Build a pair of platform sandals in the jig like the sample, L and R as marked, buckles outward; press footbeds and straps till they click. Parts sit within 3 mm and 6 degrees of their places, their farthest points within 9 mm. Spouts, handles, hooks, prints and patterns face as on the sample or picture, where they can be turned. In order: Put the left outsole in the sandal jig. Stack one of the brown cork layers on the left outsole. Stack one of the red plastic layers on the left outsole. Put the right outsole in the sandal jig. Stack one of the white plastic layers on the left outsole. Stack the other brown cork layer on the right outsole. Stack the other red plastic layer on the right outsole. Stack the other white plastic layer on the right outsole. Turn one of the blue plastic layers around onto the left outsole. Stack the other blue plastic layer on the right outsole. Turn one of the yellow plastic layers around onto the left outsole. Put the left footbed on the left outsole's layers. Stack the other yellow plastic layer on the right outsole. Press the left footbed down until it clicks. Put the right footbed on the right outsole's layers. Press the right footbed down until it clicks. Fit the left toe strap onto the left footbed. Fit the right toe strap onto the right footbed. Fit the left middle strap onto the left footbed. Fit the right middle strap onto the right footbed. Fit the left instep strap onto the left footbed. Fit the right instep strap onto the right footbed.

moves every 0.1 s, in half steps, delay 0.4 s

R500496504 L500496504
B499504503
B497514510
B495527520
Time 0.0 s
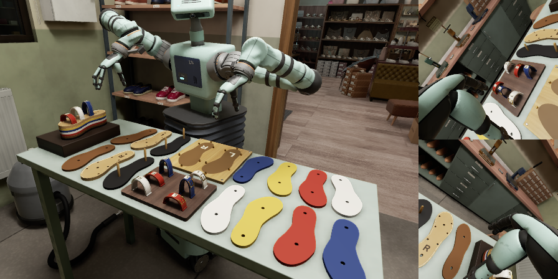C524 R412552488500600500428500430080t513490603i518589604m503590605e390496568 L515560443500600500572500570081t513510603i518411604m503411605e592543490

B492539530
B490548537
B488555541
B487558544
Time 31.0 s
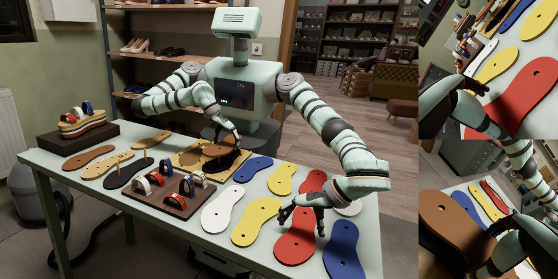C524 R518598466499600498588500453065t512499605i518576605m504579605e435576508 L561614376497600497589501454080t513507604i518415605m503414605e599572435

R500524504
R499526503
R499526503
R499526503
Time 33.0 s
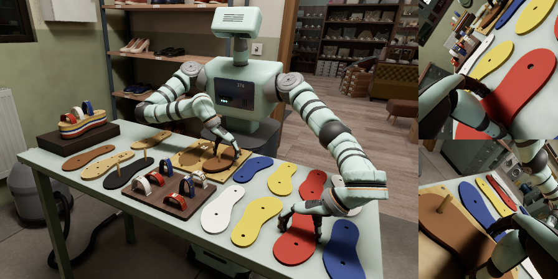C524 R518606466499600497588499453072t512496604i518579605m503582605e435581510 L561616376496600496589502454071t512504605i518421606m504419605e598573435

R401486480498502501500 L498474505t500501500i500505500
R402494481e466504542 L494454515t500497501i501500500e519484501
R402498481e475506537 L489438529t500490501i500501500m500502500
R402498481e477502533 L479436553t500485501i500504500m500503500
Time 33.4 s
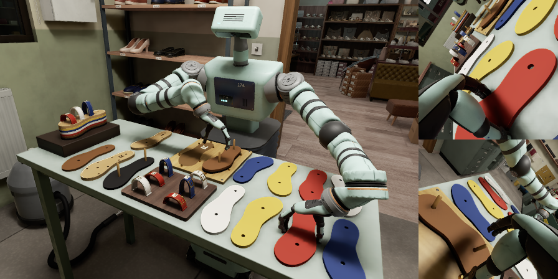C524 R501594462499600497588499453079t513494604i518585605m503585605e426573516 L561615376497600497589501454067t513503604i518425605m503422605e599573435

R402498481 L468440573i499507500m500504500
R402500481 L461454586m500506500
R400502481498500501500 L458464593
R401504480 L454472594503502501500
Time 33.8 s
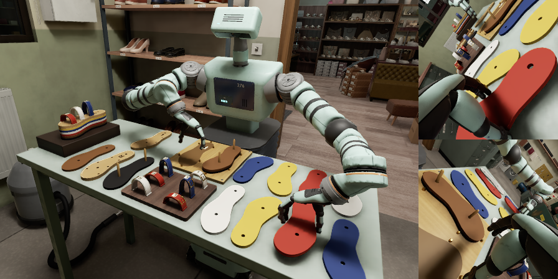C524 R482594457499600497588499452079t513494604i518585605m503585605e419573525 L559606380497600496589501454066t513502605i518425605m503421605e607570436

R403504479 L454478594
R404506481499502503500 L457482595
R410508482 L457484595
R425510485 L456488598502502503500
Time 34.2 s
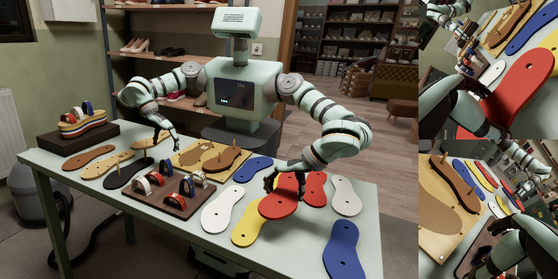C524 R459595453500600496588498452079t513494604i518585605m503585605e416572529 L550597398498600495589500454065t513501605i517425605m503422605e618570441

R446512489 L455490596
R469514494 L455492596
R487512498 L455494596e477516492
R497506502 L455496596
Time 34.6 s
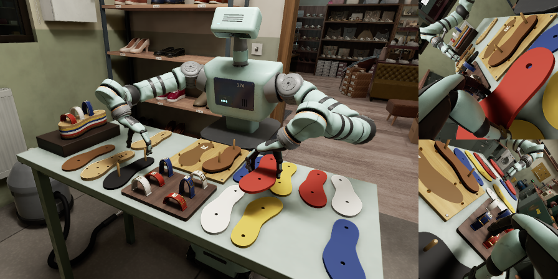C524 R439597448500600496588498452079t513494604i518585605m503585605e416571529 L540594419498600496589500453065t513501605i517425605m503422605e621570443

L455496596501502502500
R501498502498500501500 L457496595
L460500592
L465504577503502501500
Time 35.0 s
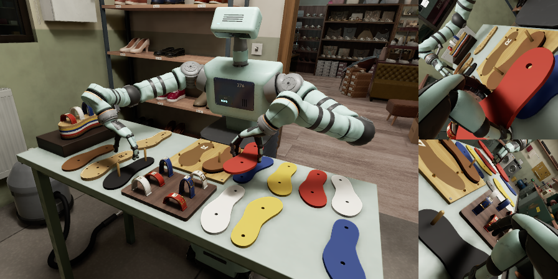C524 R432600446499600496588499452079t513494604i518585605m503585605e416571528 L531593440497600496588501453065t513501605i517425605m503422605e618573442

L472506560e457522492
L482508538e469524499
L493510520
L499506510
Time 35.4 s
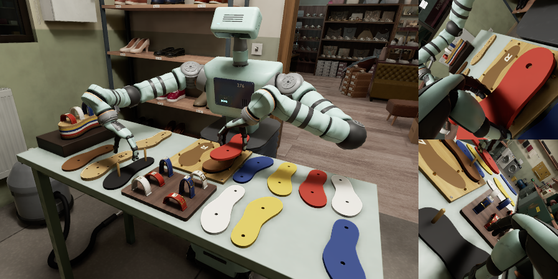C524 R432600446499600495588499452079t513494604i518585605m503585605e416572528 L521594459497600496588501452065t513501605i517425605m503422605e609574438

hold
hold
hold
hold
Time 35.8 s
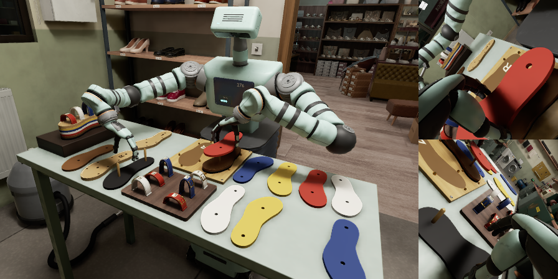C524 R432600446499600495588499452079t513494604i518585605m503585605e417571528 L518597466497600497588501452065t513501605i517425605m503422605e605578438

L502498499
hold
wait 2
R502518503 L499502503497502502500
R500540504 L500506504494504506500
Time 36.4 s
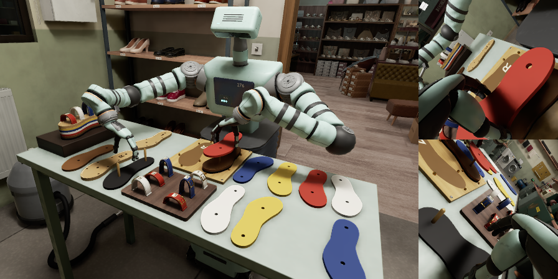C524 R432600446499600495588499452079t513494604i518585605m503585605e417571528 L518597466497600497588501452065t513501605i517425605m503422605e605578438

R499552503 L500508504
R501554502 L501510502t499489501
R504542503 L501512502
R502526503 L501516502
